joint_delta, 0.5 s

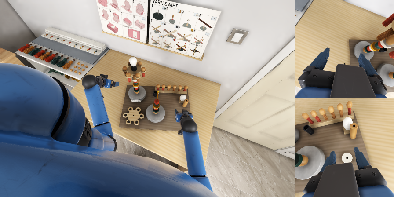R joints -26 -3 97 -6 -49 8, 533 -15 89, 67 24 -70, 34 -94 0, 60. L joints 44 3 115 20 -83 -29, 476 487 213, 63 13 -77, 19 -98 0, 94. Torso joints 743. Base. Camera 93 30 874, 48 23 -85, 43 -90 0

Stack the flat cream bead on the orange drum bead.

R500511391489597515500 B500500500
